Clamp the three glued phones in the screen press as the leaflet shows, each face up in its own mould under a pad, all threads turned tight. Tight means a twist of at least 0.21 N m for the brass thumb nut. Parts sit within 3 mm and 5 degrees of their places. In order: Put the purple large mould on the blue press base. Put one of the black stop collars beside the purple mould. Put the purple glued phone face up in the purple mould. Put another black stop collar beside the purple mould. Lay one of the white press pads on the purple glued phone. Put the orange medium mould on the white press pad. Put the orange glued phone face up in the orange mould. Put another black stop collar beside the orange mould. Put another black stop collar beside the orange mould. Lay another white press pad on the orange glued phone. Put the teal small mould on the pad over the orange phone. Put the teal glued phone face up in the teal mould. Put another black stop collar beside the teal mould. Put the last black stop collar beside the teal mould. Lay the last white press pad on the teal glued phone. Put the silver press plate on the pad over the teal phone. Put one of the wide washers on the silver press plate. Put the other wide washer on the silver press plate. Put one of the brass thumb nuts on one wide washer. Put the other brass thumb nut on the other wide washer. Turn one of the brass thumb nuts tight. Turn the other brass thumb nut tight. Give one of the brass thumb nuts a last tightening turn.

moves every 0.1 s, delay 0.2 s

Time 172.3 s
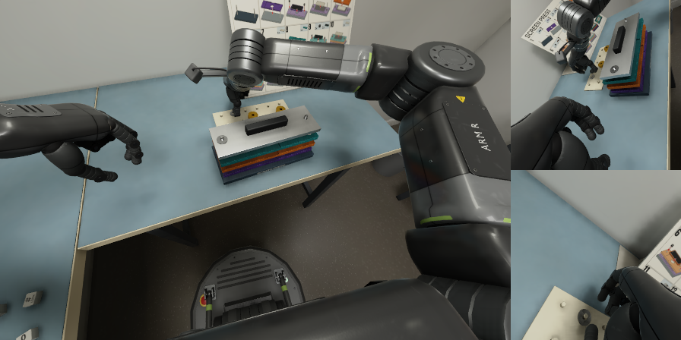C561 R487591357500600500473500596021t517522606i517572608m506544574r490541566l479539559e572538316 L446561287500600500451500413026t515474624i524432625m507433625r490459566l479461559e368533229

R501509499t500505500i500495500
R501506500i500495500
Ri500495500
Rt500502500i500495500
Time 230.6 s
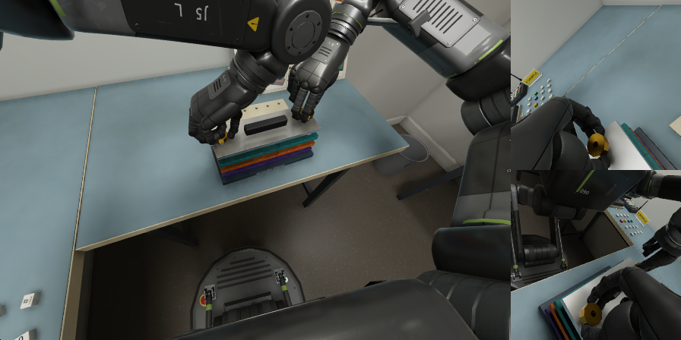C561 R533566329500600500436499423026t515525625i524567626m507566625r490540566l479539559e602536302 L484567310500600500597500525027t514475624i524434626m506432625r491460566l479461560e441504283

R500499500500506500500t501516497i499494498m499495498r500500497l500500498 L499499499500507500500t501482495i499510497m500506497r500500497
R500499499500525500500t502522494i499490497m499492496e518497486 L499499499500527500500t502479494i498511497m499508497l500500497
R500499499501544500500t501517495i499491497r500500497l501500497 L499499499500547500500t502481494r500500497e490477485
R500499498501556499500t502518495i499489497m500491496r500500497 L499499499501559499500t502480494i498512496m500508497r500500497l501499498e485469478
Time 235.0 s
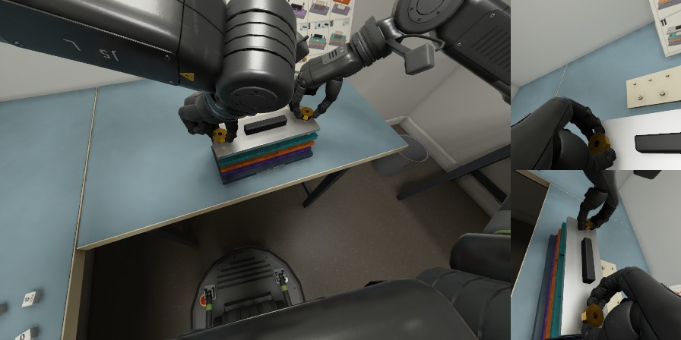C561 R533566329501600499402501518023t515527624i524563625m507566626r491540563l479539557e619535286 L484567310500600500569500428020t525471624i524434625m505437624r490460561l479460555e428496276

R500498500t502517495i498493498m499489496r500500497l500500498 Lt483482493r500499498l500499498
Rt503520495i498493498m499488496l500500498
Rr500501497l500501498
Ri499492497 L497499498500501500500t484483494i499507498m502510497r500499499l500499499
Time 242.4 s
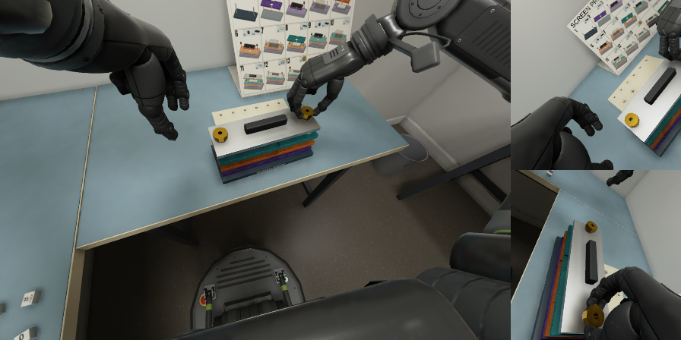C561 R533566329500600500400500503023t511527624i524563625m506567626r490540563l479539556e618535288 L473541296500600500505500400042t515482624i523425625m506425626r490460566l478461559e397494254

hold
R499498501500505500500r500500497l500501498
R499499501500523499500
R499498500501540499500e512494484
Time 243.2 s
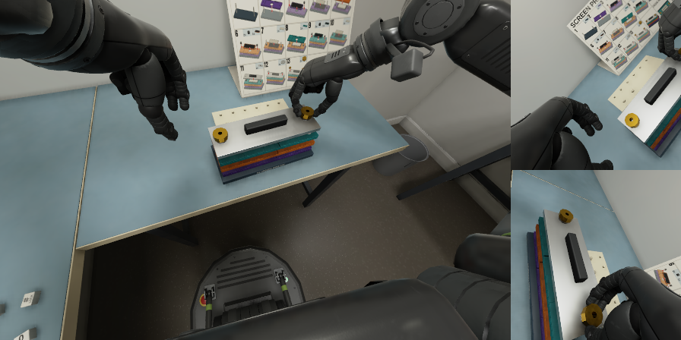C561 R533566329500600500408500539022t509527624i525564625m506564625r490540558l479541552e621533284 L473541296500600500505500400042t515482624i523425625m506425626r490460566l478461559e397494253

R499498498500501500500
hold
Rt515519494r500502499
Rt509511498i499495499m500495498r500501500
R499497498t501501500i500499500m500499500r500499500
R499496498t500499500i500501500m500501500
Rt501498500i500501500m500501500r500499500
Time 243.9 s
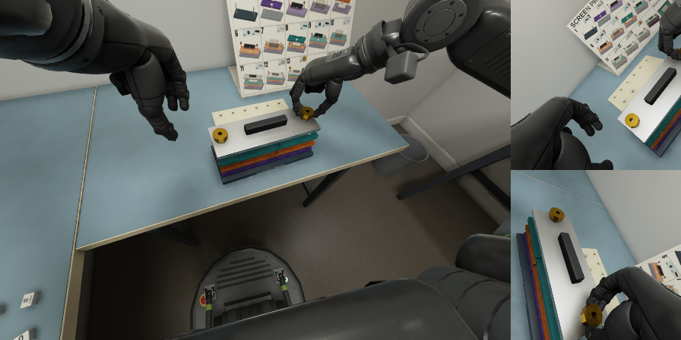C561 R533566329499600500410499543022t509527624i524564625m506564625r490543556l478542551e622533283 L473541296500600500505500400042t515482624i523425625m506425626r490460566l478461559e396494253

R499495498500500499500t501498500i500502500m500502500
R499491499t501498500i500503500m500502500
R501484499t503493500i500509500m500508499r500500503l500500502
R505476498t504493501i499509500m500508500r500499503l500499503
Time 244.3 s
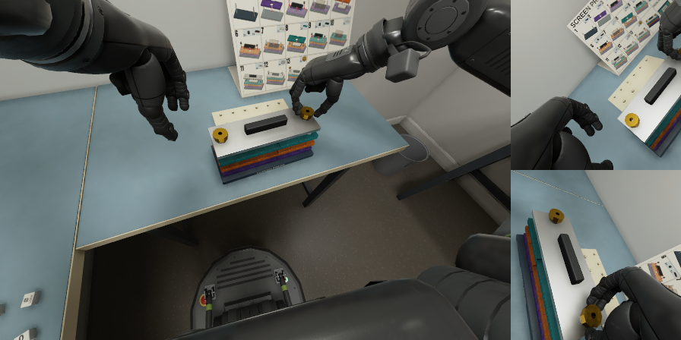C561 R533565329500600500410500543027t509524624i525565625m506567626r490541556l478542551e622533283 L473541296500600500505500400042t515482624i523425625m506425626r490460566l478461559e397494253

R512469494t504496500r500499507l501498506
R522464491t503499500l500499504
R530463489l500500503e512495480
R534463488r500500502l500500502
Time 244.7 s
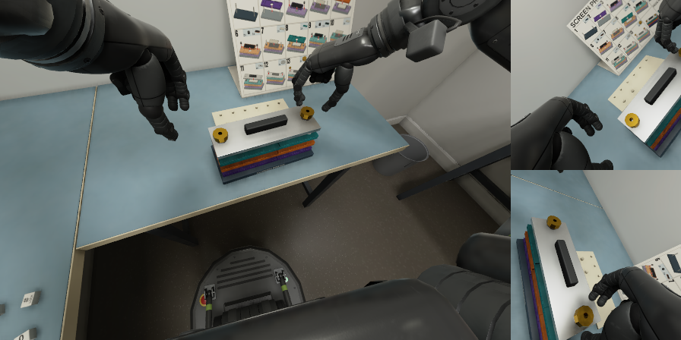C561 R535558328500600500410500543042t513518624i524575626m506575625r490540560l478540554e622531283 L473541296500600500505500400042t515482624i523425625m506425626r490460566l478461559e397494253

R530468489t501500500r500500502
R522476491
R513485494r500500502l500500501
R505492497
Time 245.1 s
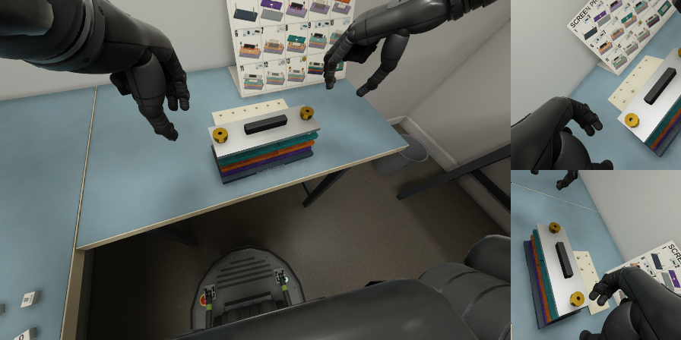C561 R546545325500600500410500543042t514518624i524575625m506575626r490540564l478540558e626530276 L473541296500600500505500400042t515482624i523425625m506425626r490460566l478461559e396494254

hold
Rl501499501
hold
hold
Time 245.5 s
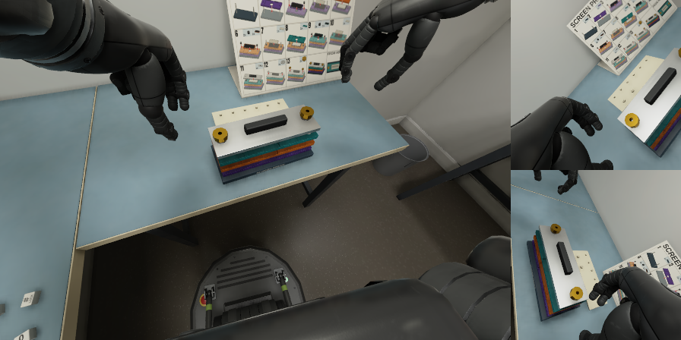C561 R550541324500600500410500543042t515518624i524575625m506575626r490540566l478540559e627530275 L473541296500600500505500400042t515482624i523425625m506425626r490460566l478461559e396494253

hold
hold
hold
hold
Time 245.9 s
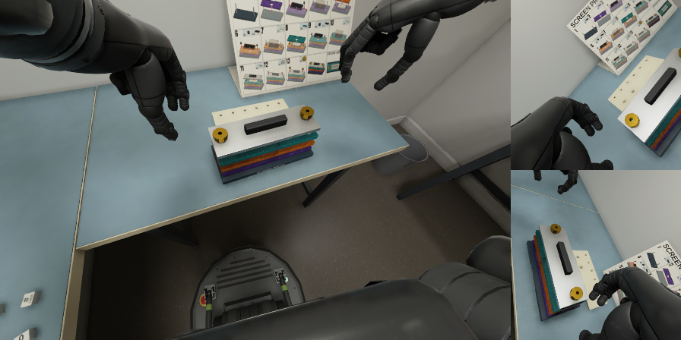C561 R550541324500600500410500543042t515518624i524575625m506575626r490540566l479539559e626530275 L473541296500600500505500400042t515482624i523425625m506425626r490460566l478461559e396494253

hold
hold
hold
hold
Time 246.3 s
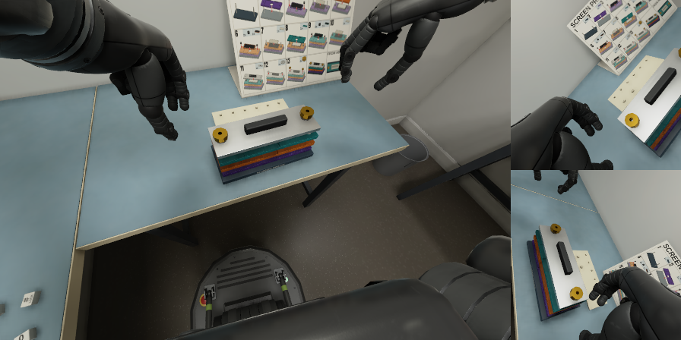C561 R550541324500600500410500543042t515518624i524575625m506575626r490540566l479539559e626530275 L473541296500600500505500400042t515482624i523425625m506425626r490460566l478461559e396494253

done
